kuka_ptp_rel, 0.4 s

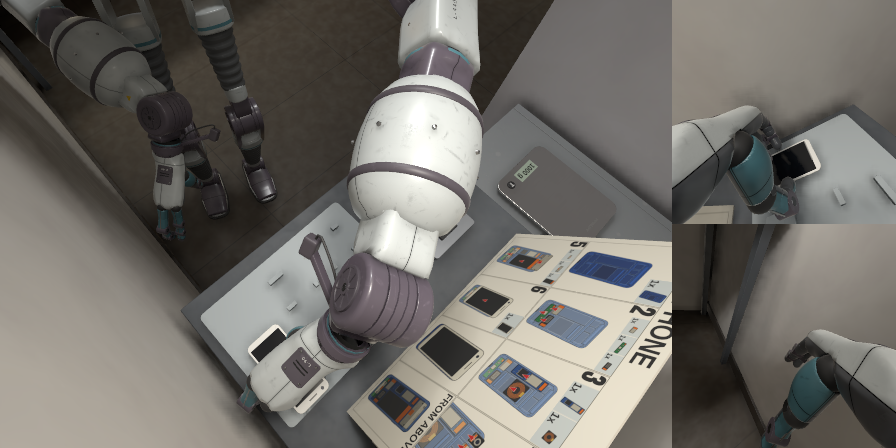R joints -12 12 -29 105 -38 -66 78, 337 -122 573, 1 1 -100, 82 -57 0, 119, tips 21 -14 152, 30 130 154, 6 130 154. L joints 70 22 -69 64 86 -55 -35, 794 -6 860, -8 -4 -100, -42 91 0, 34, tips 24 -20 138, 23 -95 140, 9 -54 93. Torso joints 549. Base. Camera 832 25 1482, -33 19 -93, 38 92 5

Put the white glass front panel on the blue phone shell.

L: PTP_REL {A1 0.00, A2 -0.11, A3 -0.09, A4 -0.20, A5 -0.05, A6 -0.18, A7 -0.24}
L: GRIP(33.8)
